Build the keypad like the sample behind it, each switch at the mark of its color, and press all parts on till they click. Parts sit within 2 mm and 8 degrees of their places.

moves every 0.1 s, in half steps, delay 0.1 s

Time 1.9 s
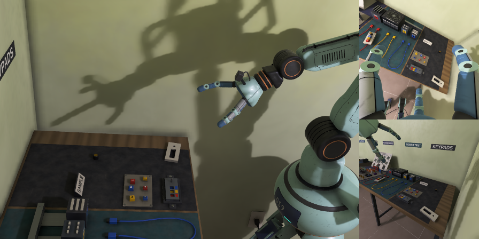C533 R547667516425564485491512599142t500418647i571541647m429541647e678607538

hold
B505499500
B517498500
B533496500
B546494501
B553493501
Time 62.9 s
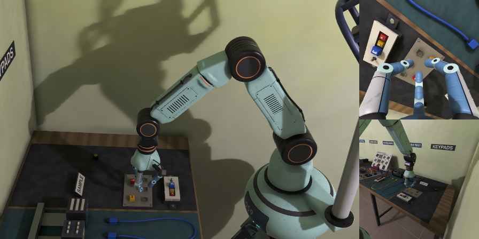C533 R493747512501600500401501483028t500478646i519511647m481511647e556627516

R475518489
R489512494
R497508497
R500504500
hold
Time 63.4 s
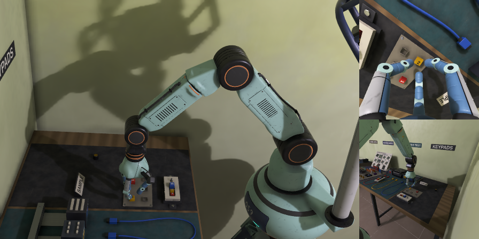C533 R488751510500600500402500482028t500478646i519511646m481511647e553630516

R500502500
R500502500
hold
hold
R501510502
R500520504
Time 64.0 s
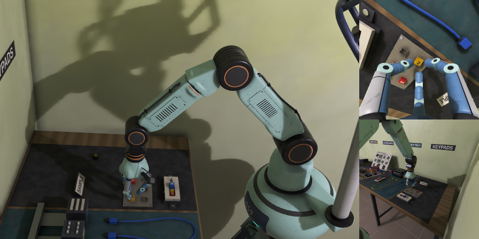C533 R488751510500600500402500482028t500478646i519511646m481511647e552630516

R499522503
R500520500
R500514500
R500510500
R500508500
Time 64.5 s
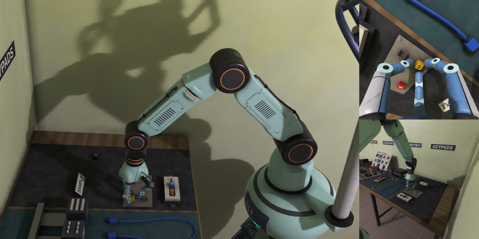C533 R488756510500600500402500482028t500478646i519511646m481511647e550633515

R500506500
hold
Rt500505500i496498500m505497500
hold
Rt500505500i496498500m505497500
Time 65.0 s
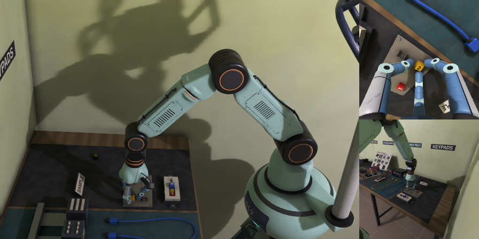C533 R488757510500600500402500482021t500482646i517510647m484509647e550633515

Rt500505500i496497500m505497500
Rt500501500i499499500m501500500
Rt500501499i497498498m504498498
hold
hold
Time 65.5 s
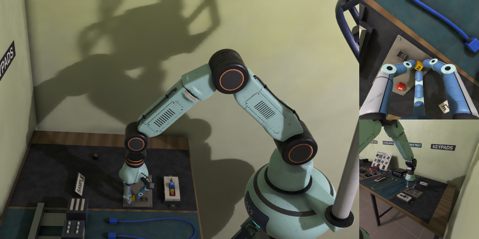C533 R488757510500600500402500482018t500483646i516508647m486508647e550633515

Rt500502499i497499499m503499499
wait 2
R500478500
R503456501500502500500
R511448504500514500500
R520454506499530498500
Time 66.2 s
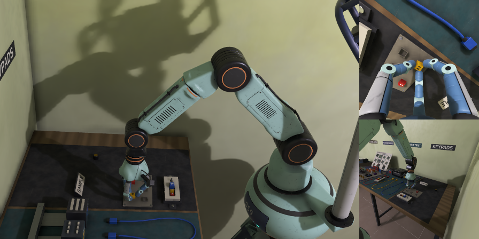C533 R489751511500600500401500484018t500483646i516509647m486508647e554629516

R535472511499550498500
R548492516502568499500
R557498521502582499500
R565500524500592500500
R567500523500592500500
